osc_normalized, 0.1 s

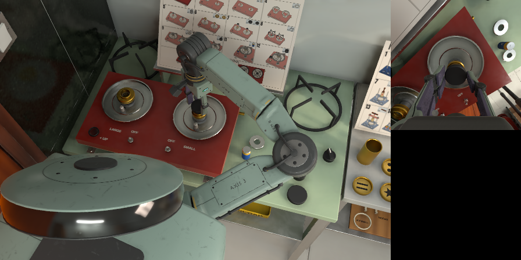R 625 73 907, 0 0 -100, -53 -85 0, 47. Base. Camera 32 -237 1918, 43 24 -87, 41 -91 -5

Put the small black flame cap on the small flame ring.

[0.002, -0.005, -0.027, 0.000, 0.000, 0.000, 0.39, 0.000, 0.000, 0.000]
